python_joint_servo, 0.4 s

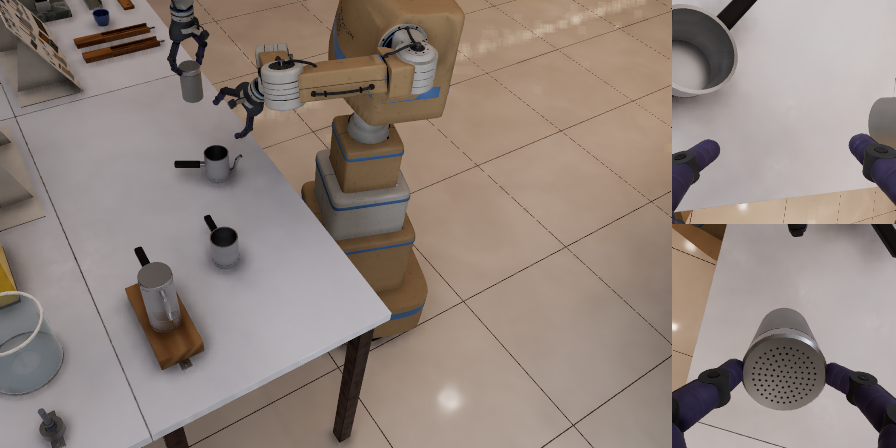R joints 112 -2 -127 54 -71 39 109, 501 -158 995, 0 0 -100, 81 59 0, 53, tips 0 -35 146, 0 35 146. L joints 89 4 -107 105 -54 -40 -53, 417 -26 903, 51 -36 -78, 42 -69 59, 92, tips 0 55 146, 0 -54 147. Torso joints 517. Base. Camera 540 1326 1965, -22 -63 -74, -96 25 7
right.servo_j([1.956, -0.027, -2.219, 0.935, -1.244, 0.679, 1.895])
right.gripper.move(0.053)
right.move_thumb(0.000, -0.035, 0.146)
right.move_index(0.000, 0.035, 0.146)
left.servo_j([1.552, 0.067, -1.866, 1.824, -0.935, -0.707, -0.921])
left.gripper.move(0.092)
left.move_thumb(0.000, 0.055, 0.146)
left.move_index(0.000, -0.054, 0.147)
torso.move(0.517)
base.move(0.000, 0.000, 0.000)

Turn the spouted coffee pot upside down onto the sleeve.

right.servo_j([1.956, -0.026, -2.218, 0.937, -1.245, 0.678, 1.896])
right.gripper.move(0.037)
right.move_thumb(0.000, -0.018, 0.142)
right.move_index(0.000, 0.008, 0.139)
left.servo_j([1.723, 0.029, -2.001, 1.770, -0.958, -0.453, -1.475])
left.gripper.move(0.093)
left.move_thumb(0.000, 0.056, 0.146)
left.move_index(0.000, -0.055, 0.147)
